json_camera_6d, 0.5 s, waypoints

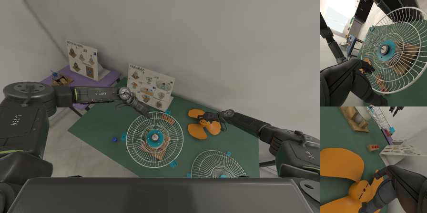R 338 107 811, 10 37 92, -92 -31 22, 79, tips 13 -7 104, 19 82 106, 5 86 105, -9 33 56, -18 33 50. L -99 45 681, 12 28 95, -82 -51 26, 70, tips 13 3 104, 19 -80 106, 5 -81 106, -8 -34 55, -18 -33 50. Base. Head 0 54. Camera 789, 0 -58 -81
{"right": {"position": [0.338, 0.107, 0.811], "rotation": [-0.372, 0.874, -0.312, -0.923, -0.314, 0.222], "gripper": 0.079, "thumb": [0.013, -0.007, 0.104], "index": [0.019, 0.082, 0.106], "middle": [0.005, 0.086, 0.105], "ring": [-0.009, 0.033, 0.056], "little": [-0.018, 0.033, 0.050]}, "left": {"position": [-0.099, 0.045, 0.681], "rotation": [-0.563, 0.809, -0.170, -0.817, -0.514, 0.260], "gripper": 0.070, "thumb": [0.013, 0.003, 0.104], "index": [0.019, -0.080, 0.106], "middle": [0.005, -0.081, 0.106], "ring": [-0.008, -0.034, 0.055], "little": [-0.018, -0.033, 0.050]}, "base": [0.000, 0.000, 0.000], "head": [0.001, 0.949]}

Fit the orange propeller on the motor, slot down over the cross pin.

{"right": {"position": [0.339, 0.107, 0.811], "rotation": [-0.372, 0.874, -0.312, -0.923, -0.314, 0.222], "gripper": 0.079, "thumb": [0.013, -0.007, 0.104], "index": [0.020, 0.086, 0.105], "middle": [0.006, 0.086, 0.106], "ring": [-0.009, 0.033, 0.056], "little": [-0.017, 0.032, 0.050]}, "left": {"position": [-0.121, 0.034, 0.703], "rotation": [0.082, 0.943, -0.322, -0.986, 0.124, 0.111], "gripper": 0.071, "thumb": [0.013, 0.003, 0.105], "index": [0.020, -0.081, 0.106], "middle": [0.005, -0.082, 0.106], "ring": [-0.008, -0.034, 0.055], "little": [-0.017, -0.033, 0.050]}, "base": [0.000, 0.000, 0.000], "head": [0.004, 0.950]}
